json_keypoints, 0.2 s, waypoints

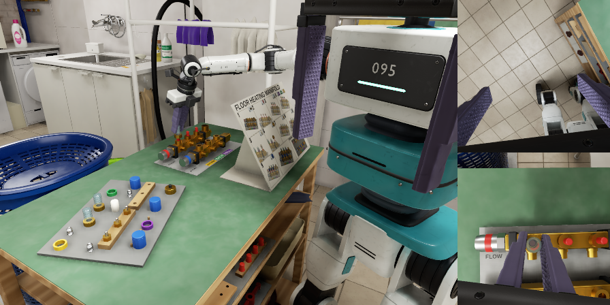R 258 -721 913, 10 -33 -94, -96 -28 0, 20. L 474 183 1207, 0 0 -100, 0 -100 0, 128. Base. Camera 737 354 1328, -51 -76 -41, -83 55 1
{"right": {"points": [246.4, -682.1, 1025.7, 277.2, -715.7, 912.9, 238.6, -726.8, 912.8]}, "left": {"points": [473.6, 182.5, 1327.2, 473.8, 108.5, 1207.2, 473.7, 256.5, 1207.2]}, "base": [0.0, 0.0, 0.000]}

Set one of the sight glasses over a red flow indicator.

{"right": {"points": [245.6, -682.5, 1018.8, 274.5, -716.2, 905.9, 241.1, -726.4, 905.8]}, "left": {"points": [473.6, 183.2, 1327.3, 473.7, 109.2, 1207.3, 473.7, 257.2, 1207.3]}, "base": [0.0, 0.1, 0.000]}
